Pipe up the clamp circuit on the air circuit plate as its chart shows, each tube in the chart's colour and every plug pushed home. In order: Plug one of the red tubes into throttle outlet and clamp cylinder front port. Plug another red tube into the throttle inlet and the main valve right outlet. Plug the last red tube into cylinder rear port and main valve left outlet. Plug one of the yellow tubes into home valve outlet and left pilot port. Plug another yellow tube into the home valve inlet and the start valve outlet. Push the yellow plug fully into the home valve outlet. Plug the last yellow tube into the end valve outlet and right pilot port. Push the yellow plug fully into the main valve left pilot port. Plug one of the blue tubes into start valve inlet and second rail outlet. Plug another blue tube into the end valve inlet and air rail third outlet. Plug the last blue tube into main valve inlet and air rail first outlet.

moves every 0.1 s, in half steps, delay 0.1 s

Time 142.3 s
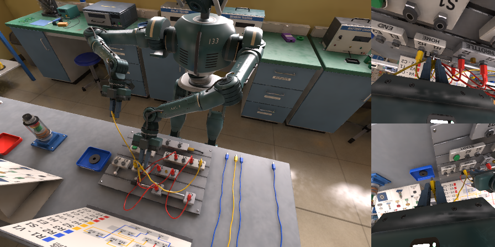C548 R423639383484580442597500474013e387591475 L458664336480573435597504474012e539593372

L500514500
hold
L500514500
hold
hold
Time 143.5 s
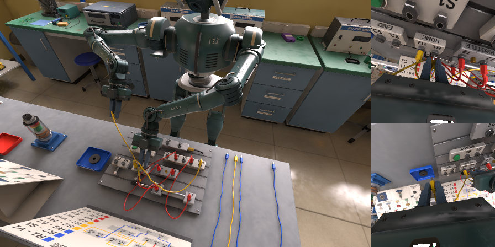C548 R423640383484580442597500474013e387591475 L458663336480573435596504474012e539593371

L498494501
hold
hold
hold
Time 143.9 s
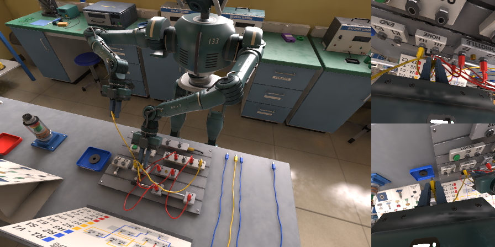C548 R423639383484580442597500474013e387591475 L458662336480573435597504474012e539592371

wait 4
L499504498496500501500
L498508497494500502500
L498512497494500502500
L498514497494500502500
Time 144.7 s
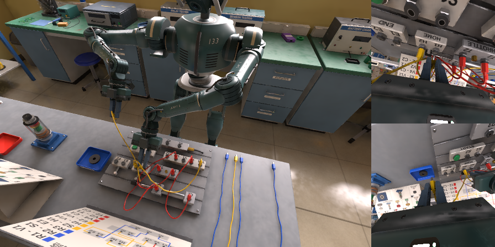C548 R423639383484580442597500474013e387591475 L458663336479571433596504474012e539592372

L499514498496500501500
L500516497
L500520497
L500522497
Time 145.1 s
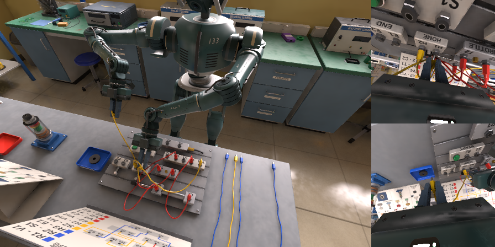C548 R424639384484580442597500474013e387591475 L458664335478568430596504474012e538594372

hold
hold
L501518502e497498502
L501512502e498496501
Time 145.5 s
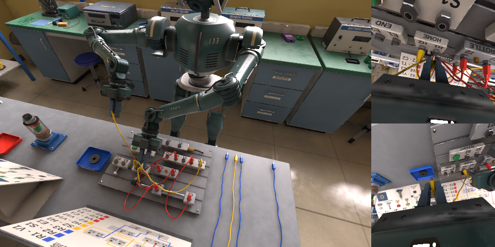C548 R424639384484580442597500474013e387591475 L457664335478568430596504474012e538594372

L501504502
L501496502
L501492502
L500488500
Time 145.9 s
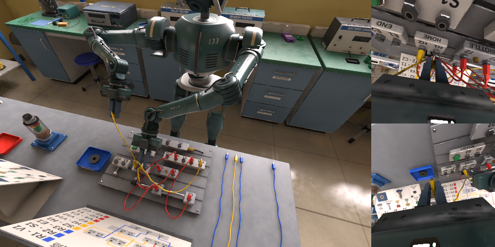C548 R423640383484580442597500474013e387591475 L458663335479569431596504474012e538593372

hold
hold
hold
R502490503502498499500 L501494502
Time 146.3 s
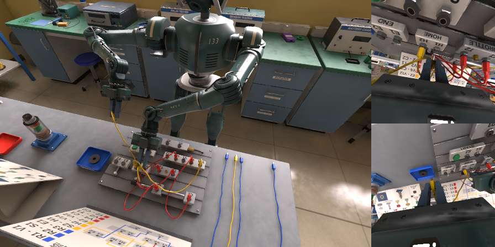C548 R423639383484580442597500474013e387591475 L457662335479569431596503474012e538592372

R505476507503496498500 L502484506
R508458511508492497500 L505472514
R512442514508488497500 L505464521
R514434517508486497500e501492504 L506460530502504499500e511464495
